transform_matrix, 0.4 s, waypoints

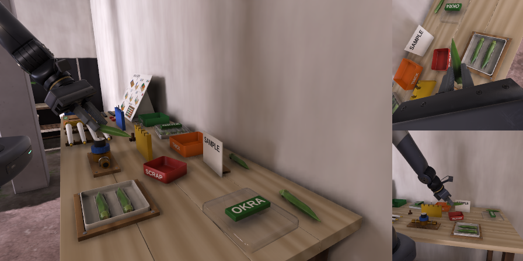R 427 -132 182, 60 -30 -74, -60 -78 -17, 17. Base. Camera 509 -776 329, 26 93 -27, 96 -27 -2
matrix: 0.529 -0.600 0.600 0.427 -0.551 -0.781 -0.295 -0.132 0.645 -0.175 -0.744 0.182; gripper: 0.017
base: 0.000 0.000 0.000

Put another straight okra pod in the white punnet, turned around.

matrix: 0.239 -0.881 0.408 0.397 -0.726 -0.441 -0.527 -0.191 0.644 -0.170 -0.746 0.135; gripper: 0.015
